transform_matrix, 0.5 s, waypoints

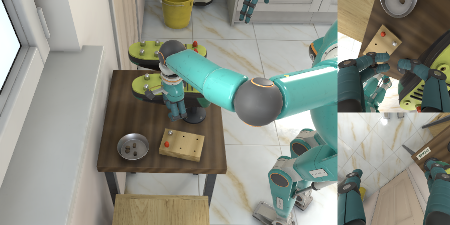R 420 -16 260, 0 0 -100, 0 100 0, 126, tips 0 -75 146, 12 74 147, -12 74 147. L 398 466 143, 0 0 -100, 90 -43 0, 14, tips 0 16 130, 12 -15 131, -12 -15 131. Base. Camera -38 994 971, 41 -48 -77, -76 -65 1
right matrix: -1.000 0.001 -0.003 0.420 0.001 1.000 0.000 -0.016 0.003 0.000 -1.000 0.260; gripper: 0.126; thumb: 0.000 -0.075 0.146; index: 0.012 0.074 0.147; middle: -0.012 0.074 0.147
left matrix: 0.428 0.904 -0.003 0.398 0.904 -0.428 -0.003 0.466 -0.004 -0.002 -1.000 0.143; gripper: 0.014; thumb: 0.000 0.016 0.130; index: 0.012 -0.015 0.131; middle: -0.012 -0.015 0.131
base: 0.000 0.000 0.000

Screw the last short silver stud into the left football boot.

left matrix: -0.049 0.999 -0.003 0.399 0.999 0.049 0.000 0.465 0.000 -0.003 -1.000 0.060; thumb: 0.000 0.017 0.130; index: 0.012 -0.016 0.131
